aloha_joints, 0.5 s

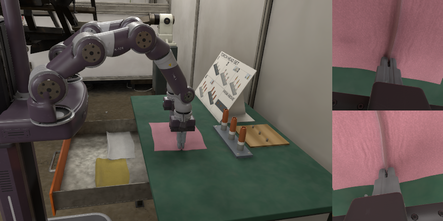R joints -11 52 14 81 0 33 -75, 514 -102 836, 0 0 -100, 100 -7 0, 2. L joints -11 53 15 76 -1 35 -82, 528 102 836, 0 0 -100, -100 6 0, 2. Torso joints 717. Base. Camera 239 -1015 1414, 20 89 -41, 98 -21 4
[-0.187, 0.933, 0.263, 1.325, -0.009, 0.619, -1.436, 0.02, -0.189, 0.907, 0.250, 1.415, 0.000, 0.568, -1.315, 0.03, 0.717, 0.000, 0.000, 0.000]

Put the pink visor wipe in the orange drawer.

[-0.185, 0.852, 0.249, 1.366, -0.008, 0.673, -1.439, 0.02, -0.188, 0.827, 0.234, 1.453, 0.000, 0.627, -1.317, 0.02, 0.717, 0.000, 0.000, 0.000]
